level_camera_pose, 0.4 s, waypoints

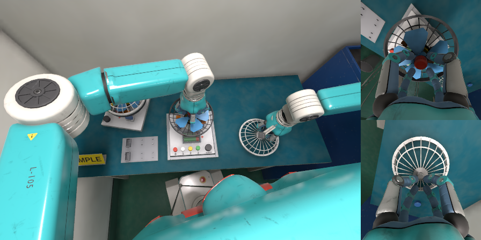R 319 611 199, 0 100 0, 20 0 98, 19, tips 0 -16 123, 16 0 123, 0 16 123, -16 0 123. L 30 531 245, 0 100 0, -1 0 100, 39, tips 0 26 123, 26 0 123, 0 -26 123, -26 0 123. Base. Camera 694, -2 93 38, 100 2 0
R580653300500600500520500598019t500500500i500500500m500500500r500500500 L507633311500600500499500600039t500500500i500500500m500500500r500500500 B500500500

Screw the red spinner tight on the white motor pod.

L507633311500600500423500564039t500500499r499500500
